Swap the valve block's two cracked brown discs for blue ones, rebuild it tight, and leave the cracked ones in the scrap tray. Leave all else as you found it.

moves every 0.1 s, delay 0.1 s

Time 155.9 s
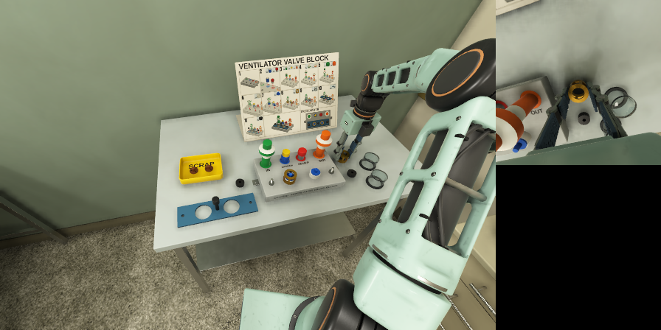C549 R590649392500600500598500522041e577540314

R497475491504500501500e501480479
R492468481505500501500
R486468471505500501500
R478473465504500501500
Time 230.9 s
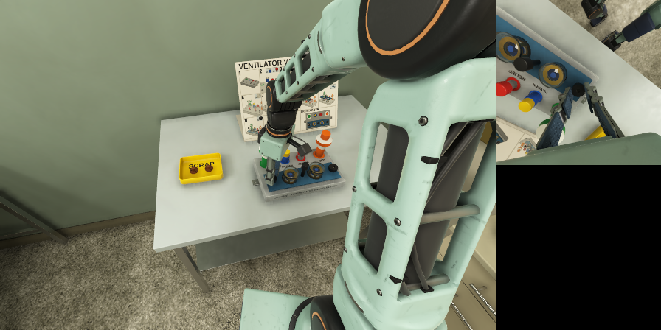C549 R520637356499600500435500424028e532511290

R500501500500537499500
R500501500500518500510
R500501500500506500509
hold
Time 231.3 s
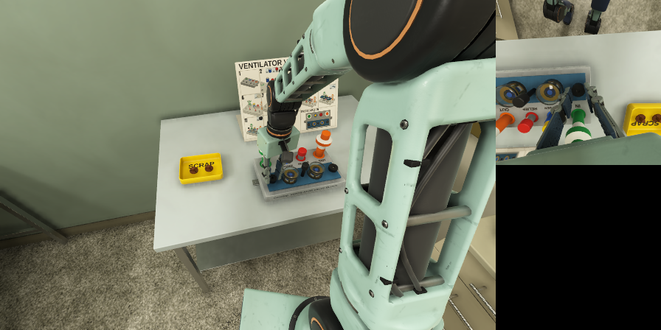C549 R520637356499600500408499461030e530511290

R500500500500500499500
R500499500500496499500
R500500500500475500500e508500501
R500500500500453500500
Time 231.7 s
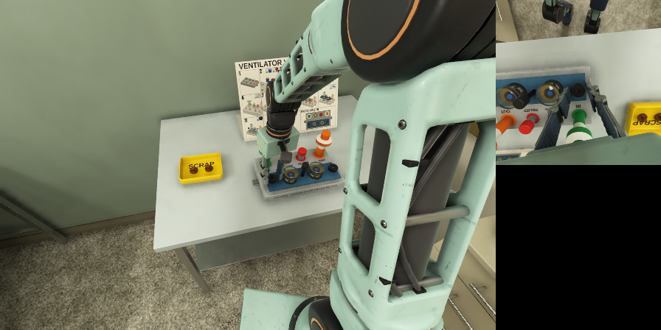C549 R520637356500600500411500455037e532511290

R501500500500443500500
R500500500500441500500
R500500500500442501500
R500500500500442501500
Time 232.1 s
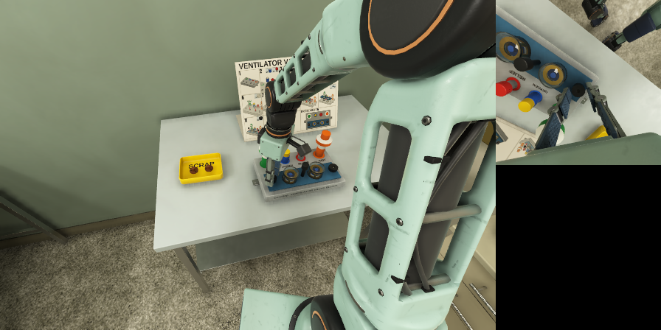C549 R520637356500600500474500404037e536511291

R500500500500441500500
R500500500500441500500
R500500500500441500500
R500500500500441500500
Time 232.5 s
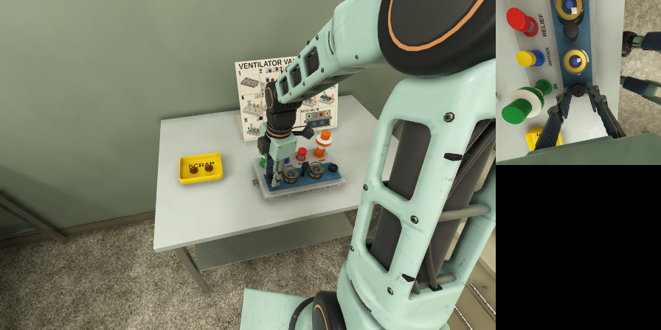C549 R520637356500600500557500418037e539512291

R500500500500441500500
R500500500500441500500e514502503
R500500500500442500500
R500500500500442500500
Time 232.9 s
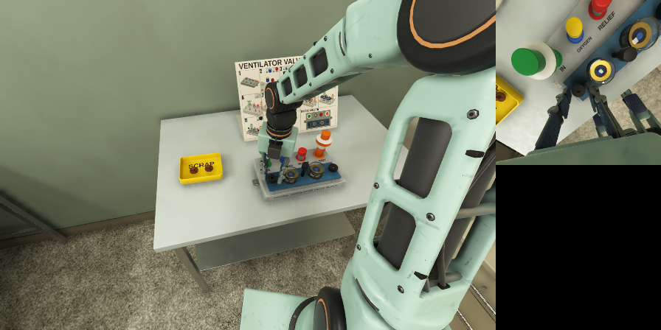C549 R520637356500600500600500493037e545512292

R500500500500441500500
R500500500500442500500
R500500500500442500500
R500500500500442500500
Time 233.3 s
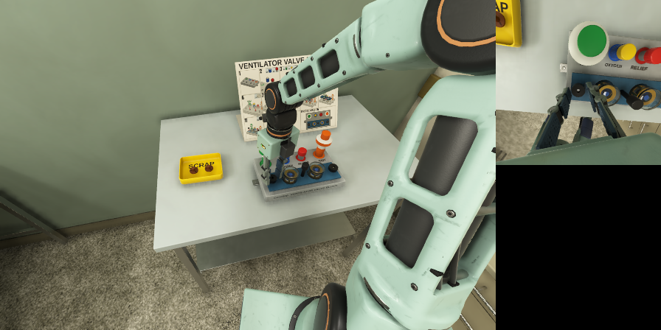C549 R520637356500600500569500572037e550514293

R500500500500442500500e518506505
R500500500500441500500
R500501500500442500500
R500500500500441500500
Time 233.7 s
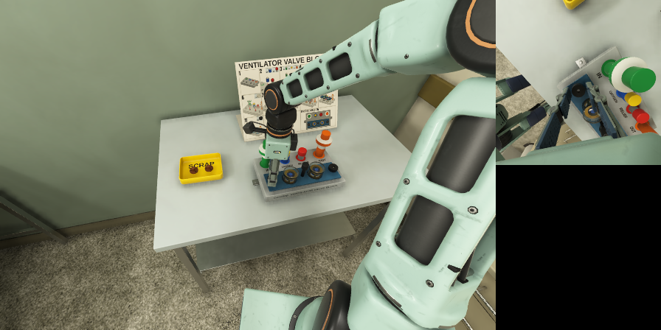C549 R520638356500600500478500598037e558516295

R500500500500441500500
R501500500500442500500
R500501500501441500500e525513507
R500500500501441500500
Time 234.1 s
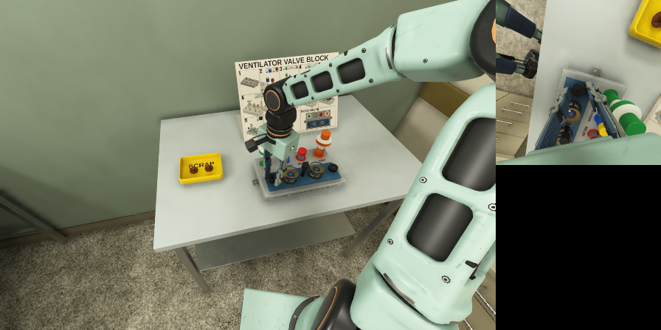C549 R520637356500600500416500555037e567521298

R500500500500441500500
R500500500500442500500
R500501501500442500500
R500501500500445500500
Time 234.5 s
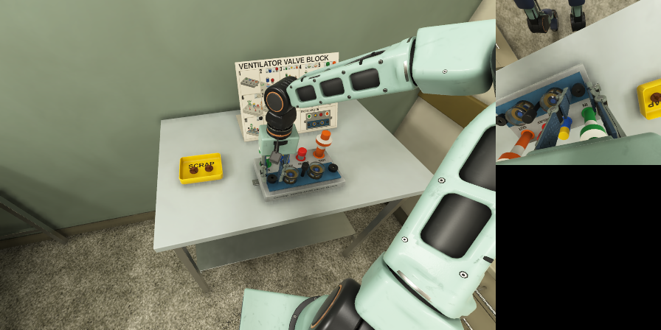C549 R520638356500600500405500470037e577528302

R500500500500463500500e518518507
R500500500500482500481
R500500500500494500500e506507503
hold
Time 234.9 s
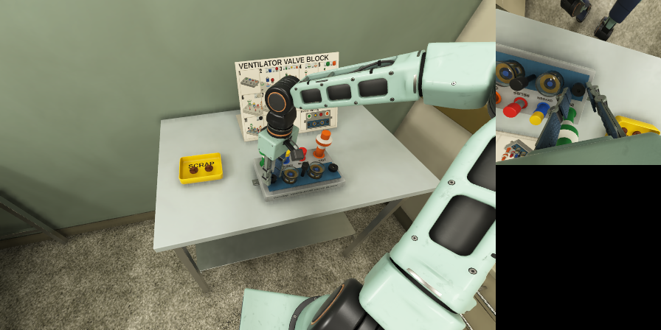C549 R520638356500600500429500430035e583533304

hold
hold
hold
hold
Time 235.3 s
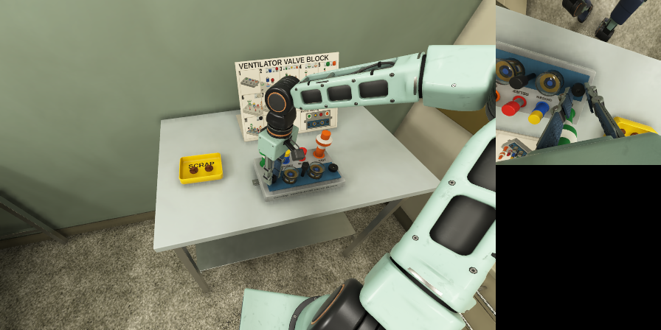C549 R520638356500600500429500430028e583534304

hold
R500500500500524500500
R500500500500549500500
R500500500500558500500
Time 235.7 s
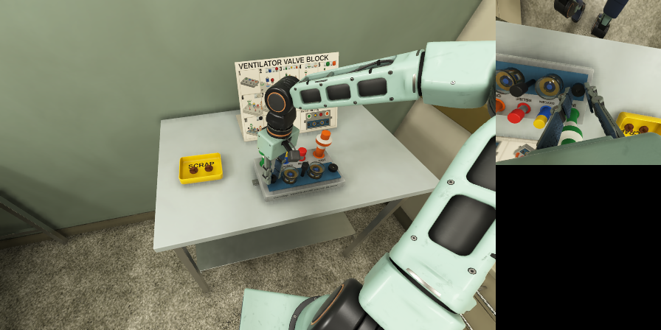C549 R520638356500600500405500469028e579530302

R500500500500559500500
R500500500499559500500
R500500500499559500500
R500500500500558500500
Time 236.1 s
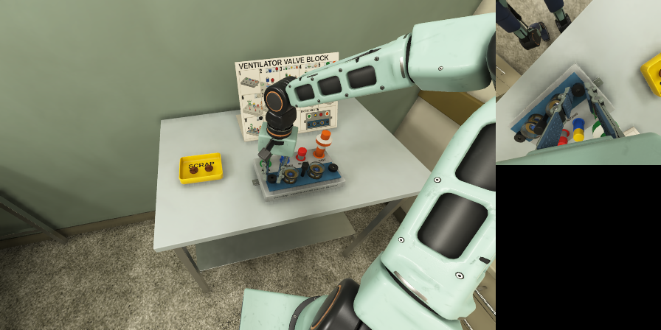C549 R520638356500600500410500544028e568522299

R500500500500558500500
R500500500500559500500e481490494
R500500500500559500500
R500500500500559500500
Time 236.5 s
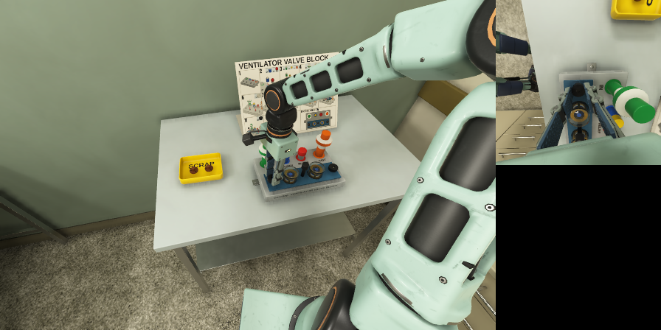C549 R520638356500600500477500597028e559517296

R500500500500558500500
R500500500500558500500
R500500500500559500500
R500500501500559500500
